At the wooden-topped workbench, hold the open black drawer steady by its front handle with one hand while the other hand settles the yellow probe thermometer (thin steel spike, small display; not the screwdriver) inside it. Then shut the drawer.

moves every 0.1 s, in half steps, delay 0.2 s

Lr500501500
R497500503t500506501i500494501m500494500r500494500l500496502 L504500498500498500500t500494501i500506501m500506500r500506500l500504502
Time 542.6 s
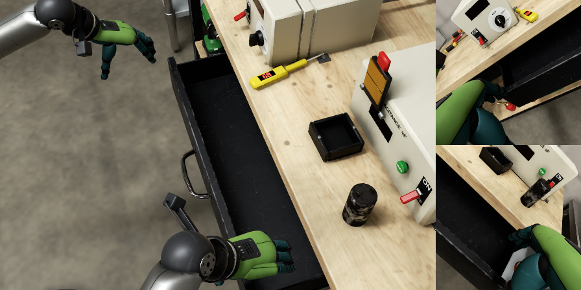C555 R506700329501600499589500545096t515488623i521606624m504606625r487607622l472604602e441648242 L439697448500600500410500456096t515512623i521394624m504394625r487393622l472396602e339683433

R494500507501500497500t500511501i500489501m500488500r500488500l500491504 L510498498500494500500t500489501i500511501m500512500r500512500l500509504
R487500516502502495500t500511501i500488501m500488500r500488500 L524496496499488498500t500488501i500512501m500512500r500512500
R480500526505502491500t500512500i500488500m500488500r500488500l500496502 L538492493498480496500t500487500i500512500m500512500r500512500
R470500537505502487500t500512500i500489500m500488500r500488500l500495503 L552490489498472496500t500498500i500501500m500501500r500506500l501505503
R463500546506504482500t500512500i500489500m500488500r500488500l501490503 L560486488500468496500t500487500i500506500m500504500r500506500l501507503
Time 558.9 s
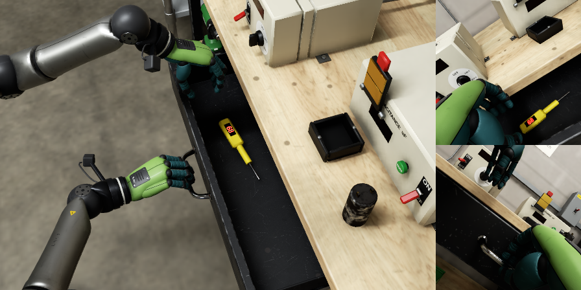C555 R470726393565571529564429529009t515536624i520561625m505558626r487558622l472554609e411686289 L482695426513599489404510473042t515481624i521425625m504425625r488424622l472423610e375685429

R493494499t500491500i500510500m500510499r500510500l500511500 L408524509515496468500
R486484493t500489500i500511500m500512499l500516500 L420534510515496468500
R477474482i500507500m500509499r500509500l499513500 L434550508516496467500
R471468467i500501500l500508500 L448566505516496467500
R468470444 L464584502515496468500
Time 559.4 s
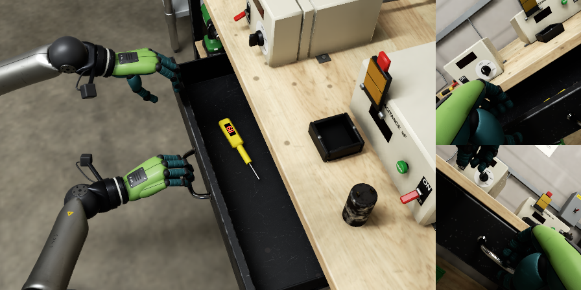C555 R469725392565571529565429529027t515527624i521570625m504568626r487567622l472566610e411686287 L459701430542591503413541474042t515481624i521425625m504425625r488424622l472423610e336691421

R469476426e508510416 L478598500515496468500
R475482426m500499500 L492602497515496470500
R481484434 L501598497514496472500
R486488456 L516568502508496479500
R491492473 L529540507505498487500
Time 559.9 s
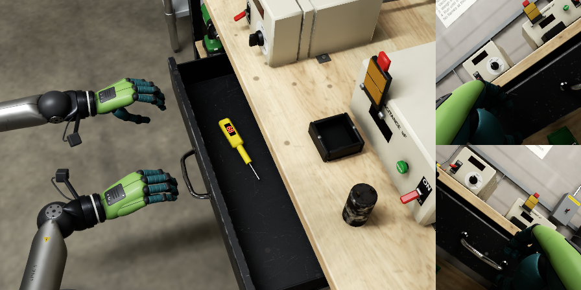C555 R461718376565571529565429529034t515523624i521572625m504572625r487572622l472574610e412689269 L452723432566573518430569479042t515482624i521425625m504424625r488424622l472422610e321695399

L540520511
R500500496 L547506515
L553500517
L555500518
L565500520
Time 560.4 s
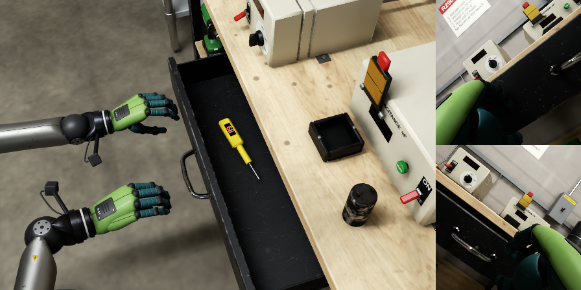C555 R458716369565571529565429529033t515523624i521571625m505571625r487572622l472574610e412690261 L460733434574564522439577482042t515482624i521425625m504424625r488424622l472422610e332700396

R501500502500498500500 L575500523m500496501
R500500500 L577500524
L577500524m500495501
L577500524m500495502
L577500524
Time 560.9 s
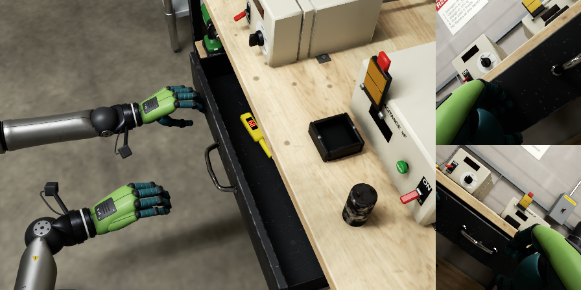C555 R458716369565571529564429529033t515523624i521571625m504571625r487572622l472574610e412690261 L478733439574564522439577481040t515482624i521425625m504427624r488424622l472422610e349702401

L577500524501500502500m500495502
L576500524
L568500523
L558498519m500496500
L545498514
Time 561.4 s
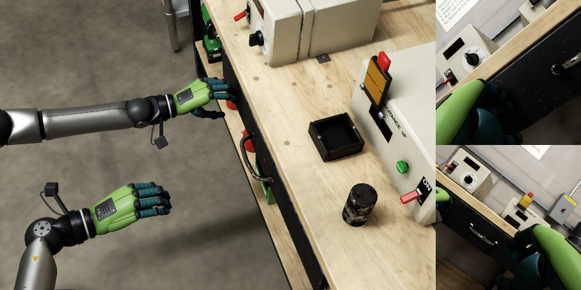C555 R458716369565571529564429529033t515523624i521571625m504571625r487572622l472574610e412690261 L498733445574564522439577482042t515482624i521425625m504425626r488424622l472422610e370699407

L533500510
L525500509
L518500507m500501500
L510500504m500501500
hold
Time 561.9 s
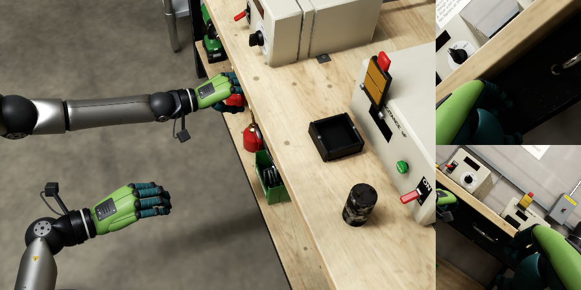C555 R458716369564571529564429529033t515523624i521571625m504571625r487572622l472574610e412690261 L509733449574564522439577482043t515482624i521425625m504423626r488424622l472422610e383694410

hold
Lm499496501
Lm499495501
R503502501 Li500498500
Lm499494501
hold
Lm499494502
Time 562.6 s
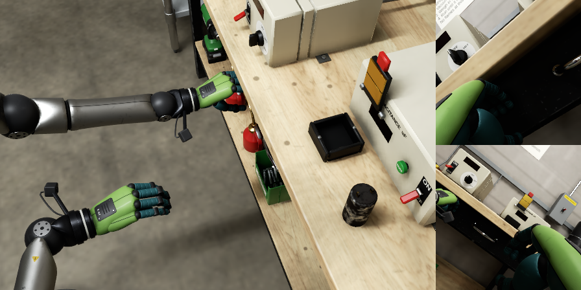C555 R458716369565571529564429529033t515523624i521571625m504571625r487572622l472574610e412690261 L510733449574563523440578482040t515482624i521426625m504427625r488424622l472422610e384694409

Li500498500m499493502
Li500498501
L503504503m499493502
L496504500
L481502495i500498500m499493501
L462500488i500500499
L442498481m501502499
L427494477i500501500m501505499
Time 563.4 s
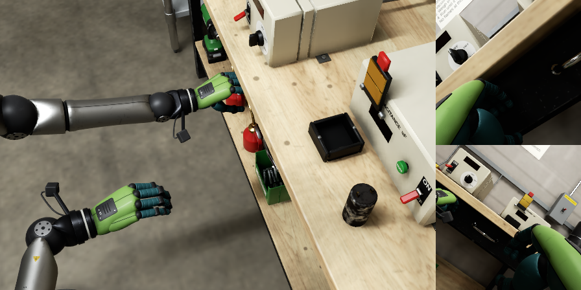C555 R459716369564571529564429529033t515523624i521571625m504571625r487572622l472574610e412690261 L508733448574564522439577482045t515482624i521423626m503420627r488424622l472422610e382695409

L419486473
L417478474
L427474477m500501500
L442478481
L455482486
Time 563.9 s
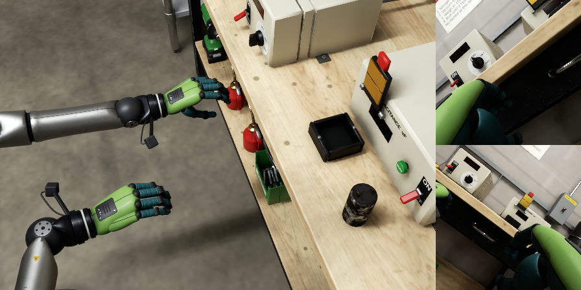C555 R459716369564571529564429529033t515523624i521571625m504571625r487572622l472574610e412690261 L488730442573564523438576482043t515482624i521424626m504424626r488424622l472422610e359701404

L470490491
L485494495
hold
hold
hold
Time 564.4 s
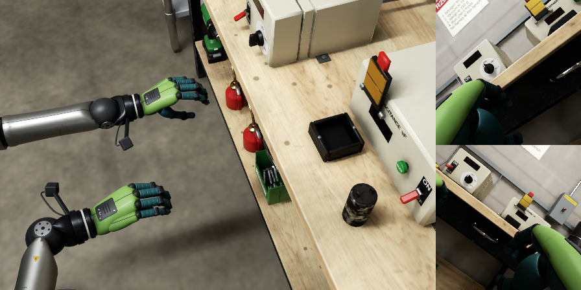C555 R459716369564571529564429529033t515523624i521571625m504571625r487572622l472574610e412690261 L477726439573564523438577482042t515482624i521424626m504424626r488424622l472422610e347702401

hold
hold
hold
hold
hold
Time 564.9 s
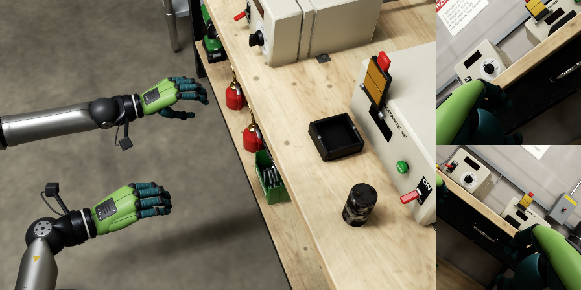C555 R459716369564571529564429529033t515523624i521571625m504571625r487572622l472574610e412690261 L477726439573564522438577482042t515482624i521424626m504424626r488424622l472422610e347702402

hold
hold
hold
hold
hold
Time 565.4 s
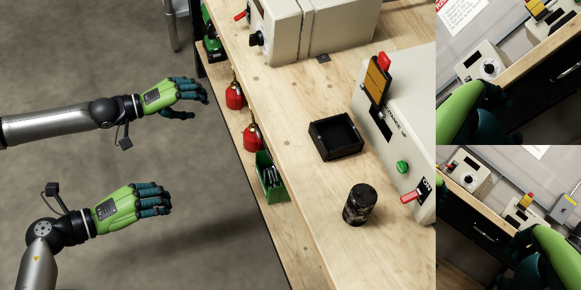C555 R458716369564571529564429529033t515523624i521571625m505571625r487572622l472574610e412690261 L477726439573564522438577482042t515482624i521424626m504424626r488424622l472422610e347702402

done
